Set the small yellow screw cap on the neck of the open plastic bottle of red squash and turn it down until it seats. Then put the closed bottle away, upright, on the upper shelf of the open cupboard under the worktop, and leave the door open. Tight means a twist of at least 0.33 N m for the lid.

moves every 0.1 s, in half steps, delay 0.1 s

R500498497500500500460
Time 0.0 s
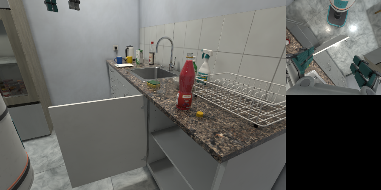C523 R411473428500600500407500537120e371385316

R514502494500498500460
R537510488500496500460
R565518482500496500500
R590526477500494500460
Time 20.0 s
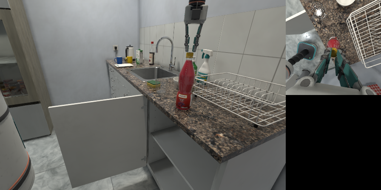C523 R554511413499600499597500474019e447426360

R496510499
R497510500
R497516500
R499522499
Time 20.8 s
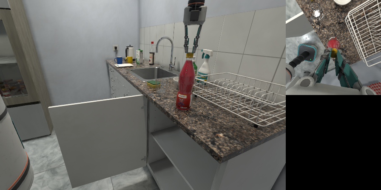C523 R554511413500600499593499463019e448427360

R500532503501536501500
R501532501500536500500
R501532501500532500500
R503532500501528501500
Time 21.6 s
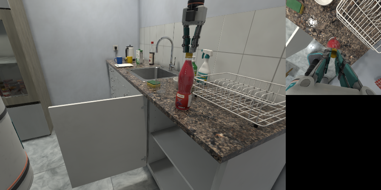C523 R553511413500600500576500435019e448427360

R497496497500504500534
hold
hold
hold
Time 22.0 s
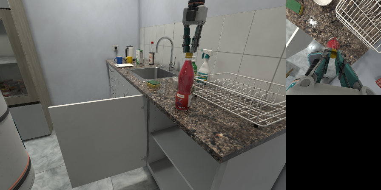C523 R554511413500600500575500434042e447425359

hold
R496496499
R496496499500498500540
R496498499500492500540
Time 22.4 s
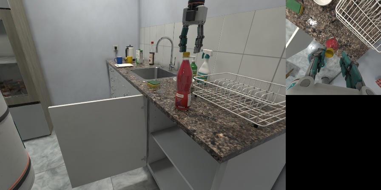C523 R554511413500600500575500434057e447425359

R496502499499484499540
R497508497499474499532
R497514497499468501500
R497520497494468503500
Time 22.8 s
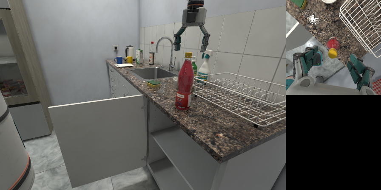C523 R553514413500600499586500449119e447426360

R499522499490468504500
R497520500483472506500
R497518497476478507500
R496518496473478507500
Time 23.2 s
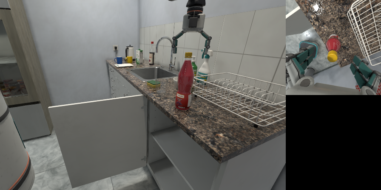C523 R554519413496599486595499469120e451433364

R496520496473478507500
R496522496472478506500
R499522496470478504500
R499522499470478502500
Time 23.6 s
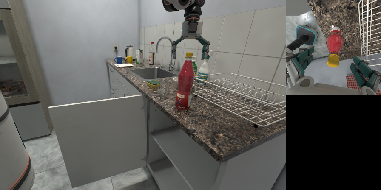C523 R554524412495595468599500485120e453441370

R497524497470478502500
R497524497470478499500
R499524496472478497500
R497526497472478497500
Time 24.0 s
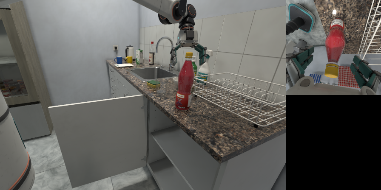C523 R554531412503584445600499504120e454453378

R499528499470478496500
R500528500472478495500
R499530499472478495500
R500530497472478492500
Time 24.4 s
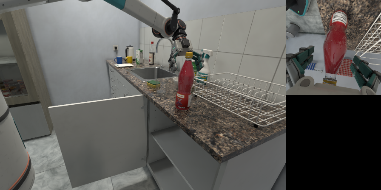C523 R554538412516570430598499522120e452459384

R499530499472478492500
R499530499473478490500
R500530500474478489500
R499524499477482489500
